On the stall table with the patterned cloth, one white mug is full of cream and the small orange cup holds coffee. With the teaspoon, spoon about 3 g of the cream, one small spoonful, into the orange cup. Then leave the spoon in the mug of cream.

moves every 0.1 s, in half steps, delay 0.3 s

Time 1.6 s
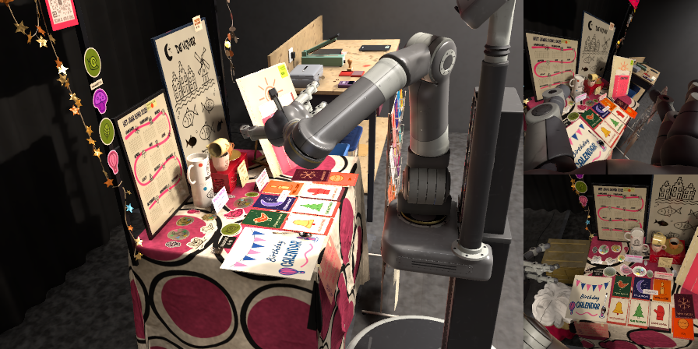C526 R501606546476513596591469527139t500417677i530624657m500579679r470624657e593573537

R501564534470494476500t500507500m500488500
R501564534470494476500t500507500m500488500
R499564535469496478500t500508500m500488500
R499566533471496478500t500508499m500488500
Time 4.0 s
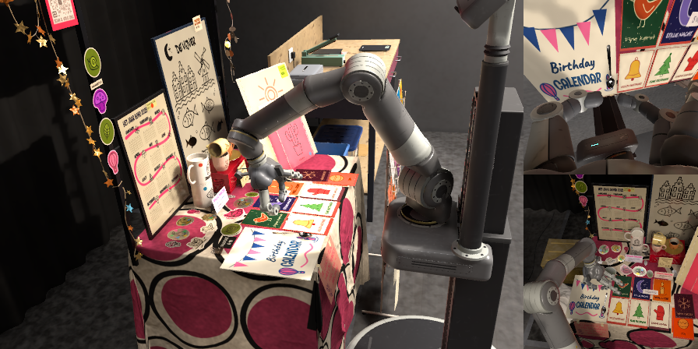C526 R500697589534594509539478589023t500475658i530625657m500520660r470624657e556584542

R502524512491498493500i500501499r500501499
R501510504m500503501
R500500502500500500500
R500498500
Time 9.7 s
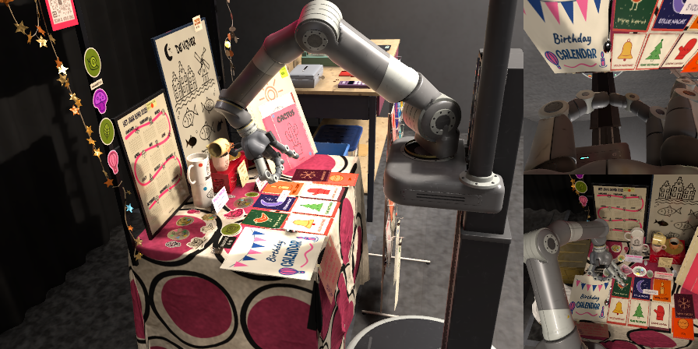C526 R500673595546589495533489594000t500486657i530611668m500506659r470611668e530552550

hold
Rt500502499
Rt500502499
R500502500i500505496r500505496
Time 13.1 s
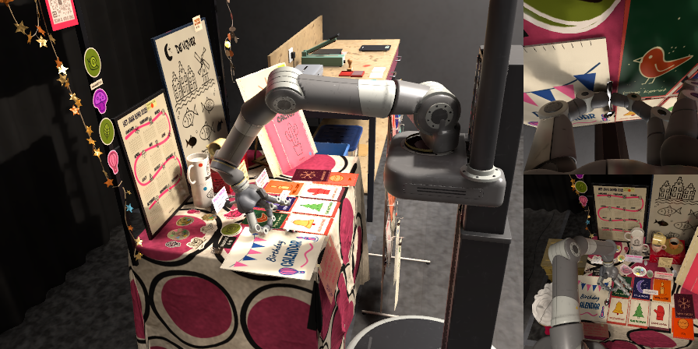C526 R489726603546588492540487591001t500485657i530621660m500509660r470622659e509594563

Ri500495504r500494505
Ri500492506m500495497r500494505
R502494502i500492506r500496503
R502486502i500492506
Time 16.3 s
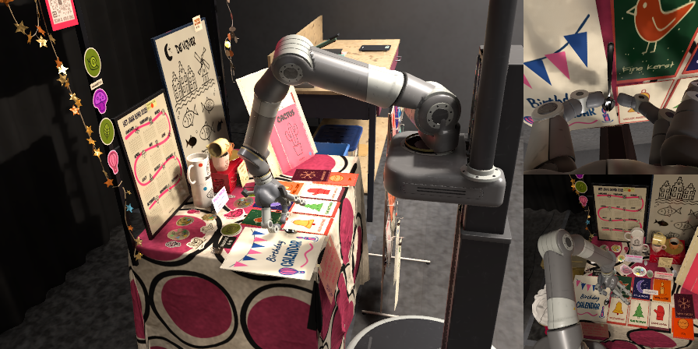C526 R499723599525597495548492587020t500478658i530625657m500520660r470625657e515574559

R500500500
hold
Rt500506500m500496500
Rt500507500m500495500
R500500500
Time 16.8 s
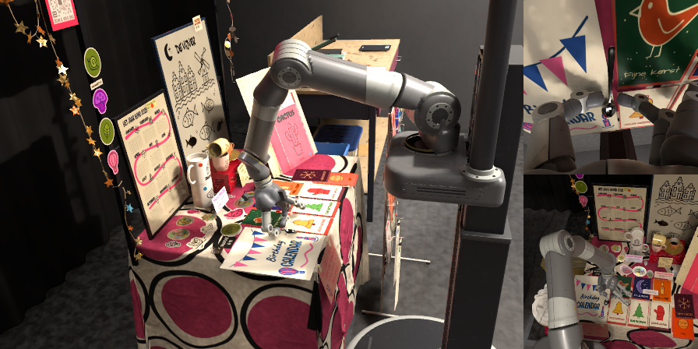C526 R499726599525597495548492587020t500477658i530625657m500520660r470625657e514576560

Rt500504500m500495500
Rt500503500m500495500
Rt500503500m500495500
Rt500504500m500495500
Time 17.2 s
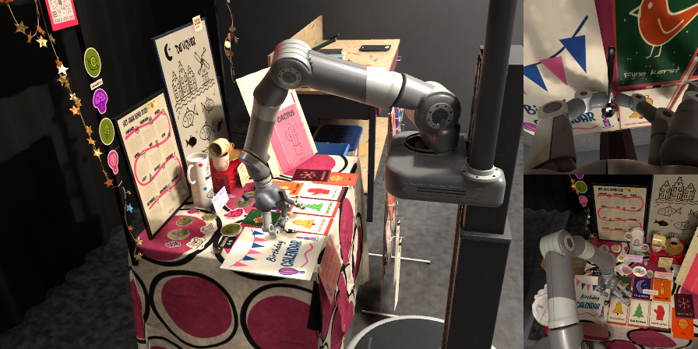C526 R499726599525597495548492587009t500484658i530625657m500516660r470625657e514576560

Rt500504500m500495500
Rt500500499m500499500
Rt500501498i500498502m500497497r500498501
Ri500494505m500495497r500494505
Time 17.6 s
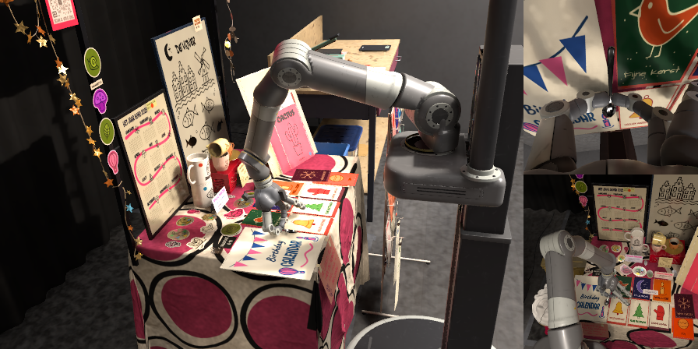C526 R499726599525597495548492587000t500487658i530625657m500510660r470625657e514576560

Ri500491508m500496497r500493506
Rt500503499i500492506r500492506
Ri500492506m500496499r500492506
Ri500492505m500497499r500492506
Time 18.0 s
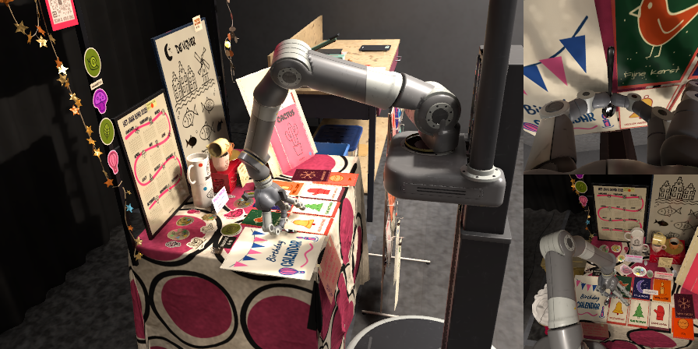C526 R499726599525597495548492587000t500487657i530621660m500509659r470621660e514576560

Rt500502499i500492505r500492505
Ri500492505r500492505
Ri500492505m500496499r500494504
R500494500i500493504r500493504
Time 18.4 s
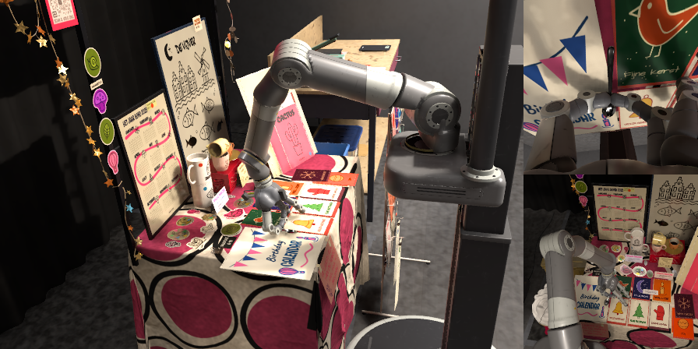C526 R499726599525597495548492587000t500488657i530611668m500509659r470611667e514576560

R500488498
R499488496500498500500t500502499i500495502r500498501
R499490494500494500500i500497501m500497498r500498500
R496494488500488500500
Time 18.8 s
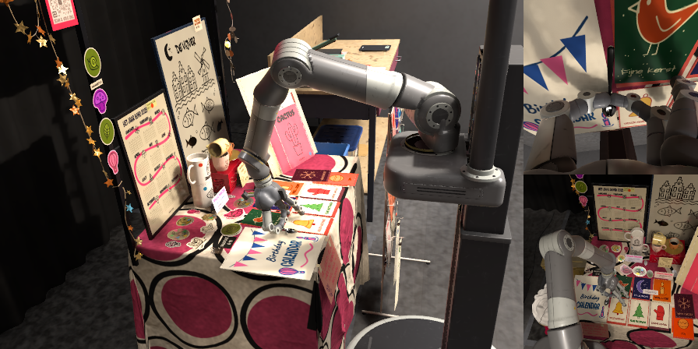C526 R499725599525597495548492587000t500488657i530604672m500508659r470603673e514576560

R495498482500486500500r500499500
R495498480500486500500
R495498480500484500500
R495500482500484500500
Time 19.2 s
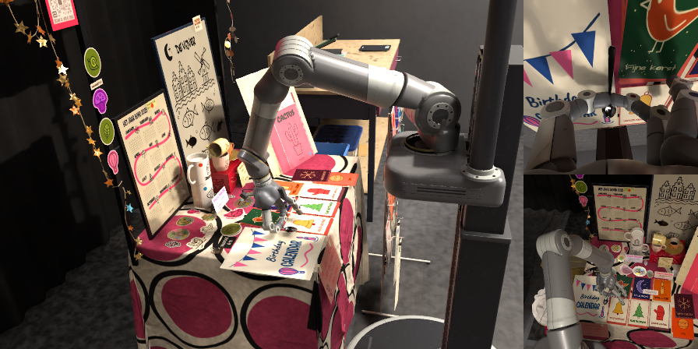C526 R499723597525597497542492590000t500488657i530600673m500508659r470599674e515574558

R495500482500484500500
R498500484500486500500
R498502486500490500500
R499508492500494500500
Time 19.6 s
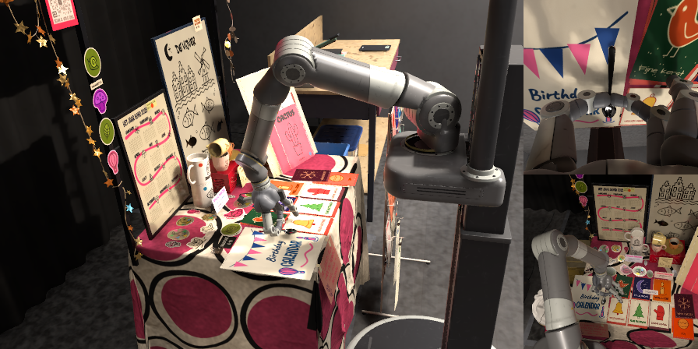C526 R498723593526597500531492595000t500488657i530600673m500508659r470600673e515573554

R500514498
R500510502
R500504502
hold
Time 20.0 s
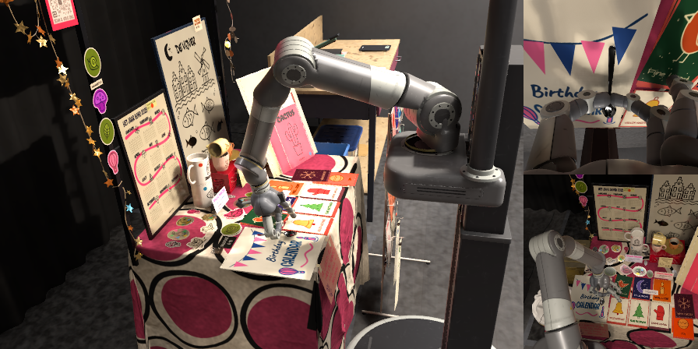C526 R497724591526597501525492597000t500488657i530600673m500508659r470600673e515573552

hold
Rt500502500
R500500500t500501500m500499500
Rt500499500i500499500m500501500
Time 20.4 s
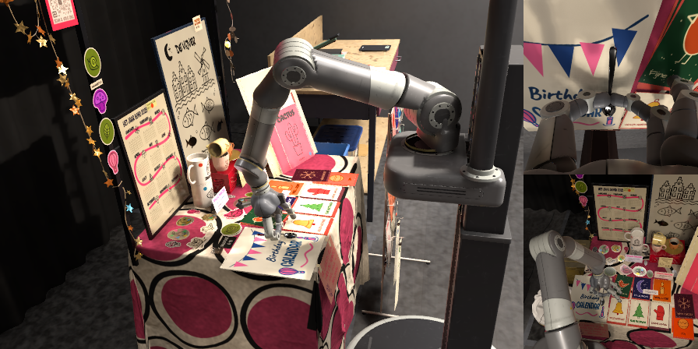C526 R497725591525597502525492597000t500488657i530601673m500508659r470600673e515574552

R500498500t500498500i500499500m500502500
R494498503497502496500t500496500i500500501m500504500
R488498504499502490500t500495500i500500501m500505500
R482500505498502488500t500492500i500510495m500510500r500512493
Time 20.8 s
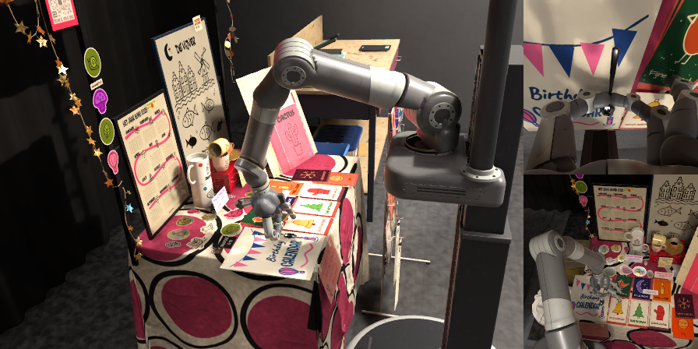C526 R497725591525597502525492596000t500487658i530601673m500509660r470600673e515574552

R480500505498502488500t500493500i500516490r500515491
R483500507498502488500i500517488r500515490
R483498507499502490500i500514490r500512492
R482498505499502490500i500509493r500509494
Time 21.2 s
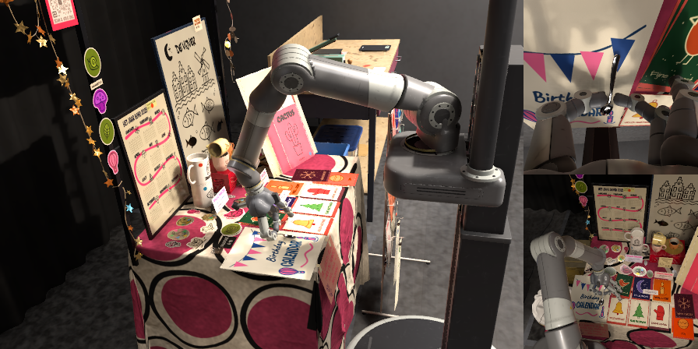C526 R494725592532595500526491596012t500481658i530606671m500516659r470606670e513578551

R482498505498502488500r500507495
R485500506498502488500i500502498
R485500506498502488500r500502498
R488504502
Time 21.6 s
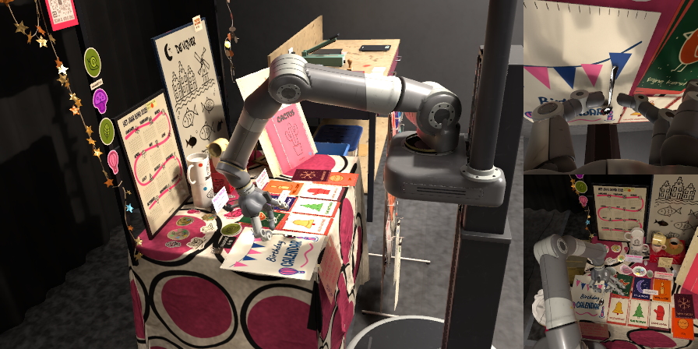C526 R491724593540592499526490596019t500478657i530624658m500520660r470622660e511584552

R494510501499500496500i500503497r500502498
R500508500
R500504500r500503497
hold
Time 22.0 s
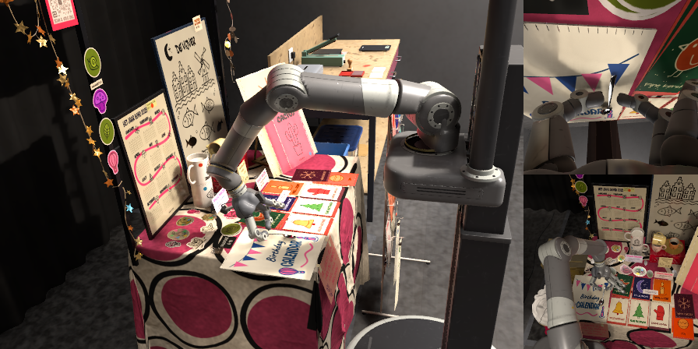C526 R488725594546589498527489596019t500477658i530621660m500520660r470622659e509591554

hold
R500500500501500508500i500504496
R498500502500502516500
R498500502501502520500
R499500504501502522500i500503497
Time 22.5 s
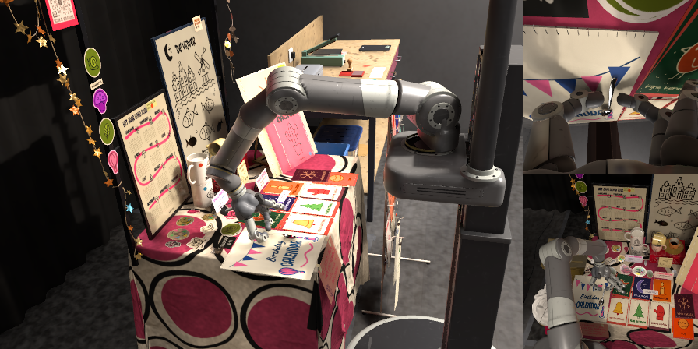C526 R488726594547588498527488596020t500477658i530622660m500520660r470622659e509592555

R498500502501504522500
R498500502503504522500i500503497
R498500502503502520500
R498500502501502518500
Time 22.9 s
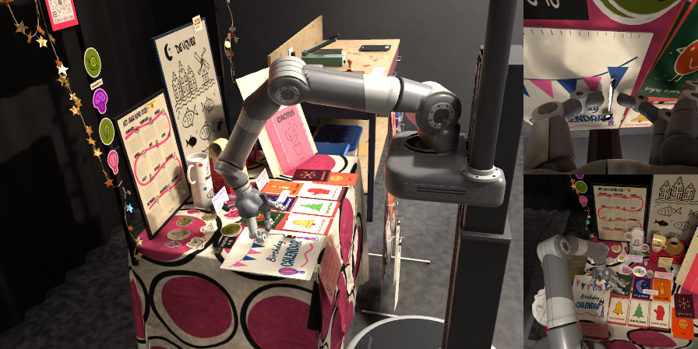C526 R487726594534594498529492595020t500477658i530622660m500520660r470622659e511585555

Ri500503497
R500500500501500504500
hold
R500500500i500503497
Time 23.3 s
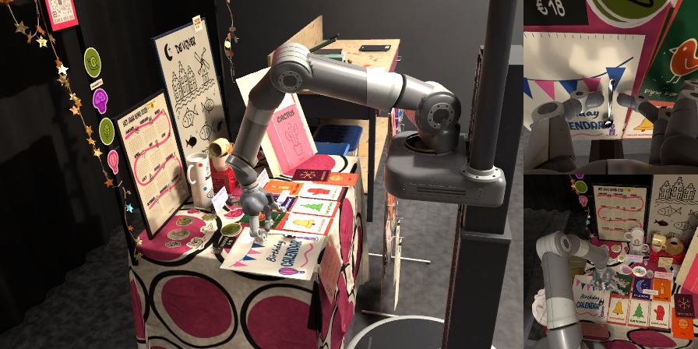C526 R486726595519598498532495594020t500477658i530621660m500520660r470622659e513577557

Rt500504500i500505495m500496500r500503497
R500504502500504500500t500505500i500505495
R500506500500506500500m500496500
R502504500500506500500t500504500m500496500r500503497
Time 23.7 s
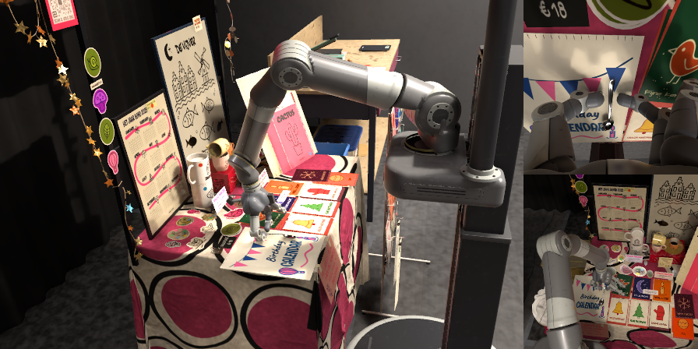C526 R486726595517598498532496594020t500477658i530619662m500520660r470622659e514576557

Rt500503500m500496500
Rt500503500m500496500
Rt500504500m500496500
Rt500504500m500496500
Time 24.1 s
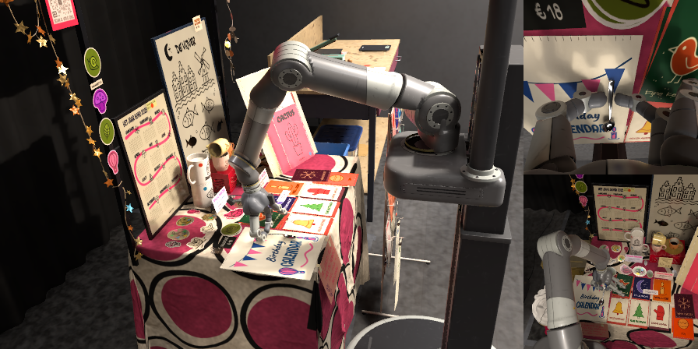C526 R486727595517598498536496593010t500482658i530619662m500515660r470621660e514577557

Rt500504500m500496500
Rt500504500m500496500
Rt500500499i500505496m500498499r500503497
Rt500501498i500501499m500495497r500499500
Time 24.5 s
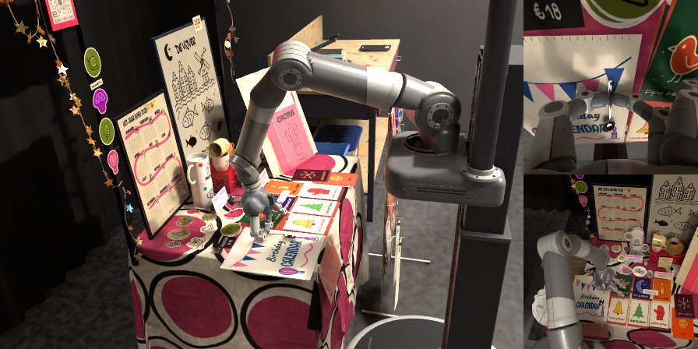C526 R486727595517598498536496593002t500486658i530619662m500511660r470621660e514577557

Ri500497502r500496503
Rt500503499i500494505r500495504
R500500500i500495503m500495498r500497502
Ri500496503r500499501
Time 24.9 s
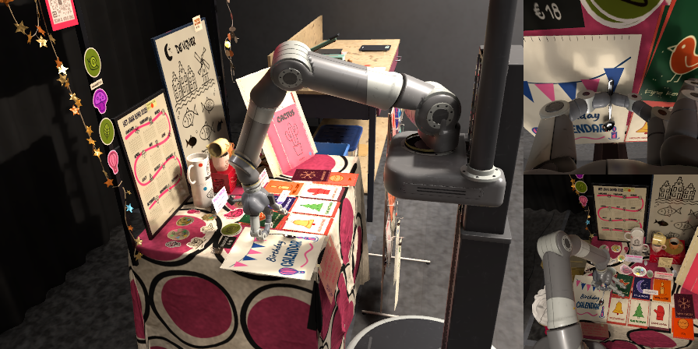C526 R486727595517598498536496593000t500486657i530620661m500510660r470619662e514577557

hold
Ri500493505m500495497r500501499
Ri500494504
R500498500
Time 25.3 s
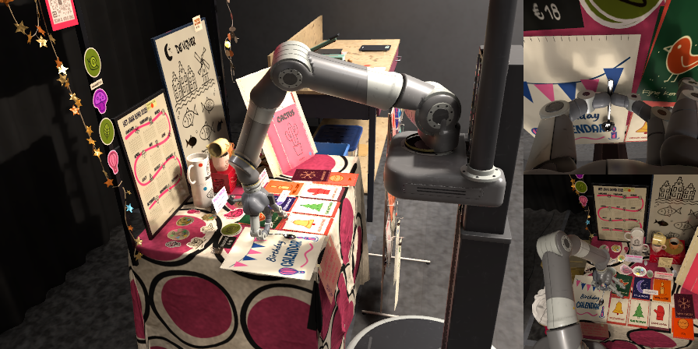C526 R486727595517598498536495593000t500487657i530615665m500509660r470610669e514577557

R500490498
R499482496498498500500i500494504
R501482494498496500500i500494503
R502486486500490500500
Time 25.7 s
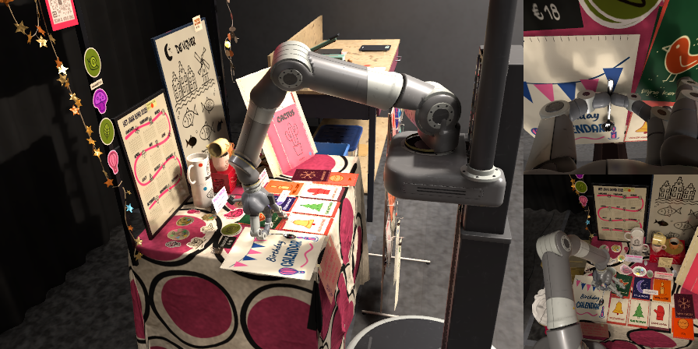C526 R486727595517598499536495593000t500487658i530613667m500509660r470607671e514577557

R502494469502482500500i500496502
R502498455504474499500i500495503
R505500447506468499500
R504500445506466499500
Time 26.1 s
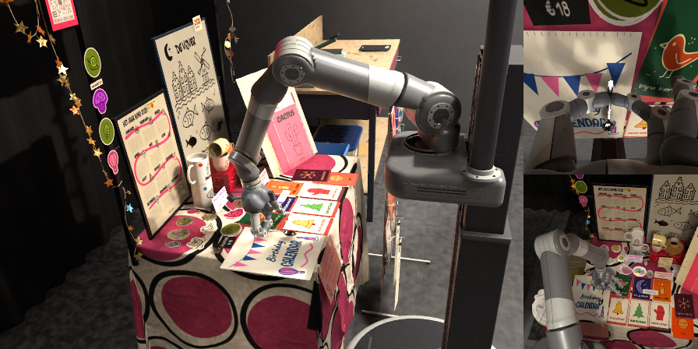C526 R487723594517598499534495594000t500487658i530606671m500509660r470606671e515574555

R506500443506466499500
R506498443506466501500
R506498443504466501500
R506500443504466499500
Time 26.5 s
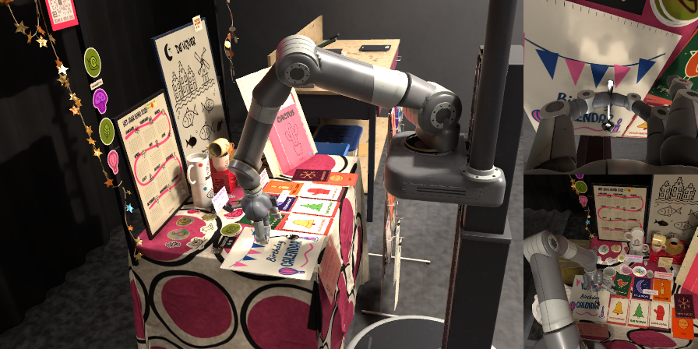C526 R487723582517598506510492599000t500487658i530601674m500509660r470606671e517571545

R506500445506466499500
R506500445506466499500
R506500443506466501500
R506500443506466501500
